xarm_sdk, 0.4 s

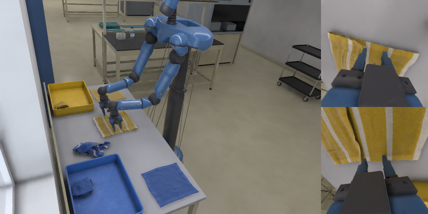R 499 -87 865, -17 -1 -99, 98 6 -17, 45. L 483 143 863, -18 -1 -98, 98 5 -18, 45. Base. Camera 951 1563 2045, -43 -73 -54, -89 44 11
right.set_servo_cartesian([499.4, -87.2, 865.2, -170.1, -0.1, 93.2])
right.set_gripper_position(406)
left.set_servo_cartesian([482.9, 142.8, 863.3, -169.8, 0.2, 93.2])
left.set_gripper_position(407)
base.move(0.0, 0.0, 0.0)

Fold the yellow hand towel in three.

right.set_servo_cartesian([514.8, -85.7, 881.7, -173.9, -0.2, 93.2])
left.set_servo_cartesian([502.4, 143.6, 880.8, -173.6, 0.2, 93.2])
base.move(0.0, -0.1, 0.0)
